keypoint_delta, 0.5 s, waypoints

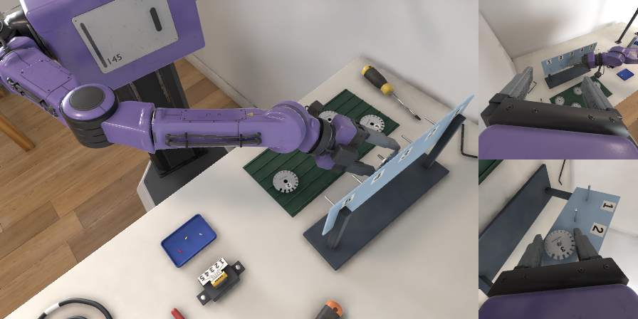R 216 571 347, 88 46 -8, 46 -82 35, 59. L 254 336 629, 17 41 -89, -98 19 -10, 94. Camera 1518, -9 84 53, 99 10 0

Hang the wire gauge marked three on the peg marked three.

R503501495505491504496507497 L500500500
